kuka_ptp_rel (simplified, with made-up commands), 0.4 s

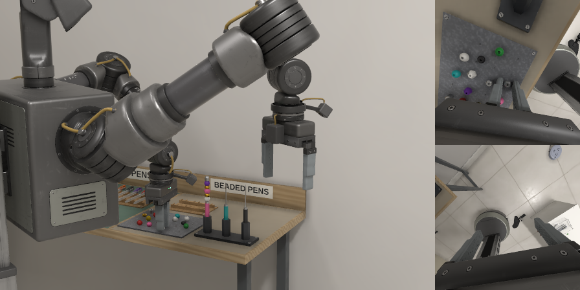R joints 143 46 -128 122 -76 31 158, 427 -347 278, 0 0 -100, 0 -100 0, 110. L joints 101 26 -124 114 -59 -2 -62, 462 204 20, 0 0 -100, -83 -55 0, 21. Torso joints 669. Camera -478 -1349 640, 58 79 -21, 81 -59 -1

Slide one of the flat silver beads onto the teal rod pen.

R: PTP_REL {A1 0.07, A2 0.11, A3 0.00, A4 0.12, A5 -0.02, A6 -0.03, A7 0.02}
L: PTP_REL {A1 1.47, A2 0.25, A3 0.60, A4 0.95, A5 -0.75, A6 1.15, A7 0.71}
L: GRIP(9.9)
